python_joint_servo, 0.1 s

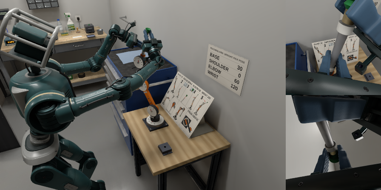R joints 94 1 -90 34 48 57 73, 643 93 614, 11 77 63, -99 3 13, 21. L joints 77 19 -32 88 -137 88 8, 638 114 518, 79 -32 -52, -46 -88 -16, 14. Torso joints 387. Base. Camera 140 -966 904, 33 78 -52, 91 -42 -5
right.servo_j([1.640, 0.016, -1.567, 0.597, 0.840, 0.989, 1.282])
right.gripper.move(0.021)
left.servo_j([1.351, 0.330, -0.550, 1.544, -2.396, 1.532, 0.133])
left.gripper.move(0.014)
torso.move(0.387)
base.move(0.000, 0.000, 0.000)

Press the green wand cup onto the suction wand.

right.servo_j([1.636, 0.011, -1.572, 0.588, 0.836, 0.994, 1.288])
right.gripper.move(0.013)
left.servo_j([1.354, 0.327, -0.549, 1.537, -2.393, 1.537, 0.137])
left.gripper.move(0.000)
